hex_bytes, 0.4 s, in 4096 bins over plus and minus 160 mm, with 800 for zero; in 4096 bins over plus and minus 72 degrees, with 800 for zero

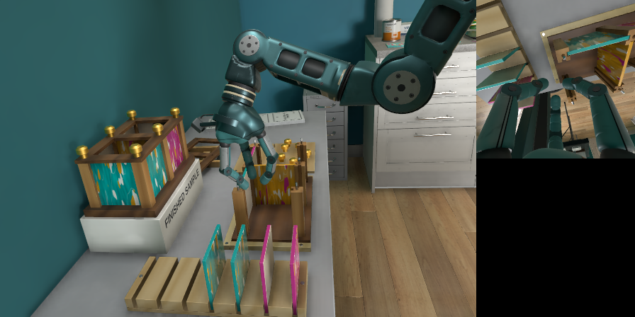R -9 354 702, 14 99 2, 81 -12 57, 28, tips 0 -23 153, 19 11 153, -19 11 153. Base. Camera 525, -4 40 91, 99 11 0

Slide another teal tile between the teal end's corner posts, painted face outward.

54943583485782C6F8CF1800800800800800800800800800800800800
